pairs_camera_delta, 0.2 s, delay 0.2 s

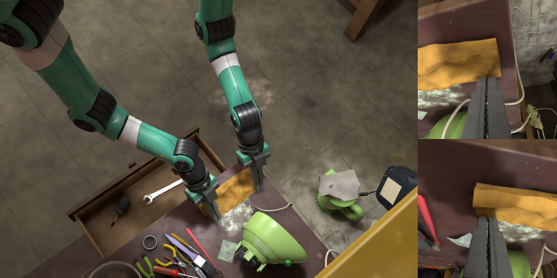R 19 210 1161, 32 71 64, 72 -61 32, 2. L 142 132 1205, 20 78 60, 88 -41 24, 2. Base. Camera 1663, 6 -40 -91

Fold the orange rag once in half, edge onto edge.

R: position x=+0 y=-1 z=-1 rotation rx=-0.1 ry=+0.2 rz=-0.1 grip=+23 | L: position x=+0 y=-1 z=-1 rotation rx=-0.1 ry=+0.2 rz=-0.1 grip=+24
